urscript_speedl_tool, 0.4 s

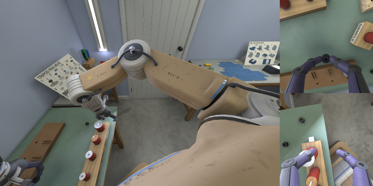R -185 496 298, 3 98 21, 99 1 -17, 50, tips 0 -34 146, 0 32 146. L -409 496 31, -5 100 0, -16 -1 -99, 15, tips 0 15 146, 0 -17 146. Base. Camera 610, 0 69 73, 100 0 0

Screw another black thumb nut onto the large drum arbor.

speedl(in_tool([0.120, 0.041, 0.075, -0.16, -0.39, 1.32]), a=5) # right
rq_move(152) # right
set_thumb([0.000, 0.000, 0.000]) # right
set_index([0.000, 0.000, 0.000]) # right
speedl(in_tool([0.215, -0.159, -0.043, 0.00, 0.04, -0.03]), a=5) # left
rq_move(253) # left
set_thumb([0.000, 0.000, 0.000]) # left
set_index([0.000, 0.000, 0.000]) # left
set_base([0.000, 0.000, 0.000])
